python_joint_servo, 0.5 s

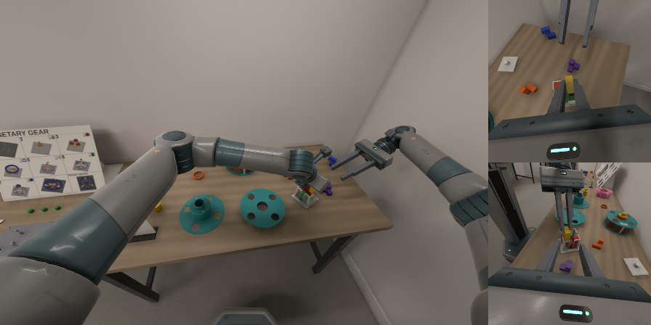R joints 63 52 -55 56 -52 105 -98, 613 -390 134, -22 83 -51, 97 26 0, 50. L joints 83 -3 -94 96 -130 61 55, 568 -287 107, 37 -52 -77, -81 -59 0, 19. Torso joints 674. Base. Head 0 41. Camera 140 -3 606, 75 0 -66, 0 -100 0
right.servo_j([1.093, 0.911, -0.957, 0.974, -0.911, 1.829, -1.708])
right.gripper.move(0.050)
left.servo_j([1.441, -0.049, -1.648, 1.683, -2.261, 1.058, 0.963])
left.gripper.move(0.019)
torso.move(0.674)
base.move(0.000, 0.000, 0.000)
head.move(0.001, 0.721)

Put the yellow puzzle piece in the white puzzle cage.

left.servo_j([1.416, -0.049, -1.661, 1.675, -2.288, 1.047, 0.965])
left.gripper.move(0.014)
head.move(-0.001, 0.721)
